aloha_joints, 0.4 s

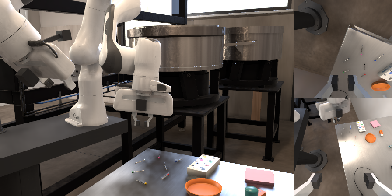R joints 19 -2 0 133 56 47 71, 543 -116 1025, 3 65 -76, 100 -2 2, 80. L joints -31 17 45 145 -4 21 -43, 510 212 847, 0 -18 -98, 85 52 -9, 18. Camera 1147 -496 1116, -64 74 -19, 76 65 -2
[-0.542, 0.290, 0.781, 2.525, -0.062, 0.364, -0.744, 0.22, 0.332, -0.030, -0.004, 2.322, 0.971, 0.818, 1.232, 1.00]

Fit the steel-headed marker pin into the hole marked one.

[-0.615, 0.548, 0.817, 2.434, -0.213, 0.281, -1.145, 0.22, 0.332, -0.030, -0.005, 2.322, 0.971, 0.820, 1.232, 1.00]
